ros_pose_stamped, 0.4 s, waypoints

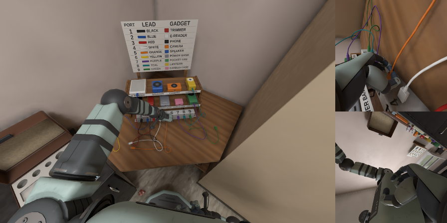R 150 -53 982, 33 26 91, -35 93 -14, 14, tips 15 21 91, 14 58 92, 6 36 62, -9 34 55. L 610 96 827, 43 21 -88, -14 98 17, 0, tips 17 -31 90, 17 -47 90, 6 -35 58, -8 -35 51. Base. Head 9 50. Camera 128 10 1514, 63 10 -77, 15 -99 0
right_pose: {position: {x: 0.1505, y: -0.0535, z: 0.9820}, orientation: {x: -0.102, y: 0.188, z: 0.161, w: 0.964}}
right_gripper: {position: 0.0136}
right_thumb: {thumb_x: 0.0149, thumb_y: 0.0209, thumb_z: 0.0910}
right_index: {index_x: 0.0143, index_y: 0.0579, index_z: 0.0917}
right_middle: {middle_x: 0.0056, middle_y: 0.0364, middle_z: 0.0622}
right_ring: {ring_x: -0.0087, ring_y: 0.0340, ring_z: 0.0549}
left_pose: {position: {x: 0.6102, y: 0.0959, z: 0.8266}, orientation: {x: -0.052, y: 0.968, z: 0.099, w: 0.226}}
left_gripper: {position: 0.0000}
left_thumb: {thumb_x: 0.0174, thumb_y: -0.0313, thumb_z: 0.0896}
left_index: {index_x: 0.0165, index_y: -0.0466, index_z: 0.0904}
left_middle: {middle_x: 0.0058, middle_y: -0.0354, middle_z: 0.0580}
left_ring: {ring_x: -0.0081, ring_y: -0.0348, ring_z: 0.0508}
base: {forward: 0.0000, left: 0.0000, turn_left: 0.000}
head: {pan: 0.154, tilt: 0.875}

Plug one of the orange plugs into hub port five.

right_pose: {position: {x: 0.1516, y: -0.0531, z: 0.9818}, orientation: {x: -0.102, y: 0.188, z: 0.161, w: 0.963}}
right_gripper: {position: 0.0140}
right_thumb: {thumb_x: 0.0154, thumb_y: 0.0202, thumb_z: 0.0910}
right_index: {index_x: 0.0141, index_y: 0.0573, index_z: 0.0917}
right_middle: {middle_x: 0.0056, middle_y: 0.0369, middle_z: 0.0618}
right_ring: {ring_x: -0.0087, ring_y: 0.0340, ring_z: 0.0544}
left_pose: {position: {x: 0.6009, y: 0.0888, z: 0.8596}, orientation: {x: -0.057, y: 0.968, z: 0.093, w: 0.225}}
left_gripper: {position: 0.0190}
left_thumb: {thumb_x: 0.0127, thumb_y: -0.0186, thumb_z: 0.0916}
left_index: {index_x: 0.0134, index_y: -0.0598, index_z: 0.0919}
left_middle: {middle_x: 0.0048, middle_y: -0.0365, middle_z: 0.0619}
left_ring: {ring_x: -0.0081, ring_y: -0.0337, ring_z: 0.0548}
